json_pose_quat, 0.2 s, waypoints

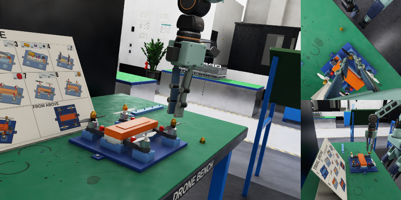R 425 209 116, 1 1 -100, -87 49 -1, 22. Base. Camera 109 888 287, 50 -84 -21, -84 -53 13
{"arm": {"position": [0.425, 0.209, 0.116], "rotation": [0.008, -0.504, 0.864, 0.002], "gripper": 0.022}, "base": [0.000, 0.000, 0.000]}

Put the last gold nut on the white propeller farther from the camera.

{"arm": {"position": [0.421, 0.200, 0.131], "rotation": [0.005, -0.544, 0.839, -0.002], "gripper": 0.028}}
